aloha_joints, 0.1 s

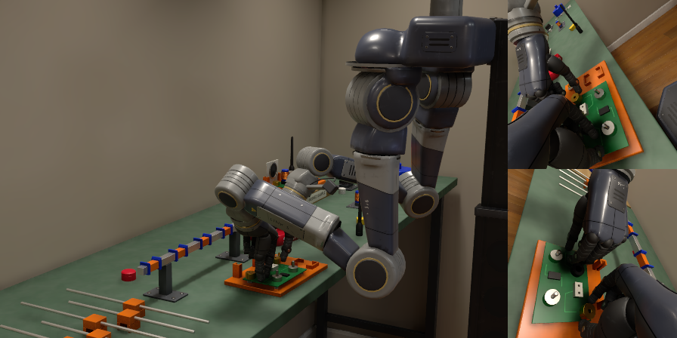R joints 41 23 -85 105 30 -70 -9, 373 27 38, 0 0 -100, 51 86 0, 14, tips 15 27 124, 15 67 125, 6 43 74, -10 40 66, -22 39 59. L joints 43 4 -37 107 41 -105 -76, 347 129 36, 1 0 -100, -12 99 0, 3, tips 15 -34 124, 16 -59 125, 6 -44 74, -10 -40 66, -21 -39 60. Torso joints 620. Base. Camera -312 1389 533, 47 -86 -19, -88 -48 1
[0.744, 0.062, -0.644, 1.874, 0.710, -1.825, -1.333, 0.03, 0.015, -0.034, 0.124, 0.016, -0.059, 0.125, 0.006, -0.044, 0.074, -0.010, -0.040, 0.066, -0.021, -0.039, 0.060, 0.715, 0.399, -1.479, 1.839, 0.515, -1.216, -0.158, 0.14, 0.015, 0.027, 0.124, 0.015, 0.067, 0.125, 0.006, 0.043, 0.074, -0.010, 0.040, 0.066, -0.022, 0.039, 0.059, 0.620, 0.000, 0.000, 0.000]

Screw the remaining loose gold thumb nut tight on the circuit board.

[0.748, 0.047, -0.643, 1.843, 0.696, -1.803, -1.361, 0.18, 0.016, -0.026, 0.126, 0.014, -0.071, 0.128, 0.006, -0.044, 0.074, -0.010, -0.040, 0.067, -0.021, -0.039, 0.059, 0.707, 0.404, -1.472, 1.837, 0.519, -1.218, -0.154, 0.09, 0.015, 0.031, 0.124, 0.015, 0.062, 0.125, 0.006, 0.043, 0.074, -0.010, 0.040, 0.066, -0.021, 0.039, 0.059, 0.619, 0.000, 0.000, 0.000]
